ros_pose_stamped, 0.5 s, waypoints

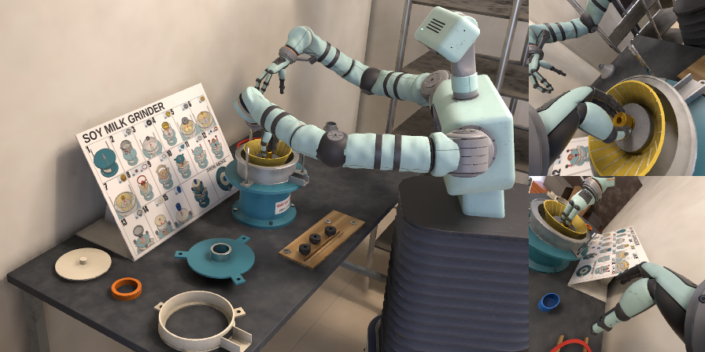R 631 -322 282, 12 12 -99, 70 70 17, 80, tips 13 -8 104, 18 84 106, 3 87 105. L 601 -23 204, 0 0 -100, 34 94 0, 21, tips 13 -21 104, 20 -54 105, 5 -55 105. Base. Camera 440 1610 978, 9 -88 -46, -99 -13 5
right_pose: {position: {x: 0.6311, y: -0.3222, z: 0.2823}, orientation: {x: 0.381, y: 0.921, z: 0.078, w: 0.035}}
right_gripper: {position: 0.0803}
right_thumb: {thumb_x: 0.0129, thumb_y: -0.0077, thumb_z: 0.1041}
right_index: {index_x: 0.0179, index_y: 0.0839, index_z: 0.1059}
right_middle: {middle_x: 0.0033, middle_y: 0.0865, middle_z: 0.1049}
left_pose: {position: {x: 0.6012, y: -0.0229, z: 0.2044}, orientation: {x: 0.174, y: 0.985, z: 0.000, w: 0.001}}
left_gripper: {position: 0.0206}
left_thumb: {thumb_x: 0.0133, thumb_y: -0.0212, thumb_z: 0.1043}
left_index: {index_x: 0.0198, index_y: -0.0542, index_z: 0.1049}
left_middle: {middle_x: 0.0045, middle_y: -0.0546, middle_z: 0.1049}
base: {forward: 0.0000, left: 0.0000, turn_left: 0.000}

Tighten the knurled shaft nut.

right_pose: {position: {x: 0.6313, y: -0.3224, z: 0.2820}, orientation: {x: 0.381, y: 0.921, z: 0.078, w: 0.034}}
right_gripper: {position: 0.0799}
right_thumb: {thumb_x: 0.0128, thumb_y: -0.0077, thumb_z: 0.1041}
right_index: {index_x: 0.0182, index_y: 0.0860, index_z: 0.1050}
right_middle: {middle_x: 0.0034, middle_y: 0.0866, middle_z: 0.1048}
left_pose: {position: {x: 0.6020, y: -0.0227, z: 0.2054}, orientation: {x: -0.115, y: 0.993, z: 0.004, w: -0.003}}
left_gripper: {position: 0.0277}
left_thumb: {thumb_x: 0.0131, thumb_y: -0.0178, thumb_z: 0.1045}
left_index: {index_x: 0.0199, index_y: -0.0579, index_z: 0.1048}
left_middle: {middle_x: 0.0046, middle_y: -0.0584, middle_z: 0.1047}
base: {forward: 0.0000, left: -0.0001, turn_left: 0.000}
